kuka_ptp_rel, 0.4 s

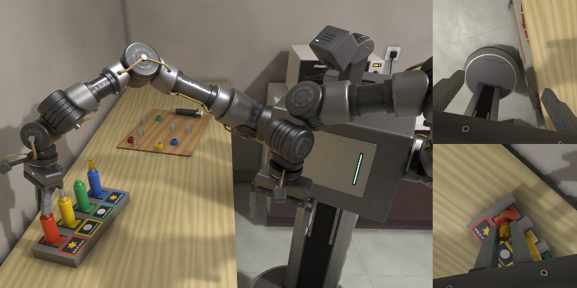R joints -43 138 10 70 -44 39 -54, 586 -611 154, 22 -3 -98, -16 -99 0, 17. L joints 138 -5 -105 105 -56 41 -154, 384 -45 214, 0 0 -100, 0 -100 0, 110. Torso joints 621. Base. Camera 966 117 742, -76 -43 -49, -50 87 1

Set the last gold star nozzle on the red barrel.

R: PTP_REL {A1 -0.14, A2 -0.04, A3 0.04, A4 -0.10, A5 0.10, A6 -0.04, A7 0.02}
R: GRIP(32.6)
